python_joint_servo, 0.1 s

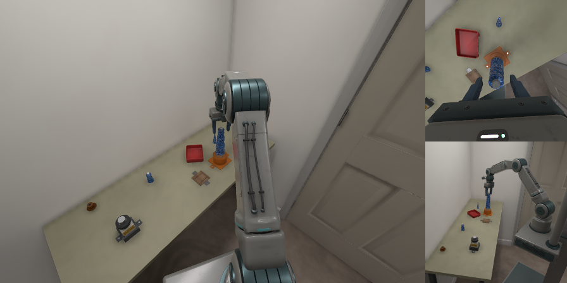R joints 13 43 0 74 2 63 -14, 662 -136 229, 1 2 -100, 0 -100 -2, 61. Torso joints 530. Base. Camera 3 124 788, 71 -23 -67, -31 -95 0
arm.servo_j([0.228, 0.746, -0.004, 1.284, 0.028, 1.108, -0.243])
arm.gripper.move(0.061)
torso.move(0.530)
base.move(0.000, 0.000, 0.000)

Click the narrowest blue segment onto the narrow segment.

arm.servo_j([0.214, 0.697, -0.005, 1.231, 0.027, 1.209, -0.226])
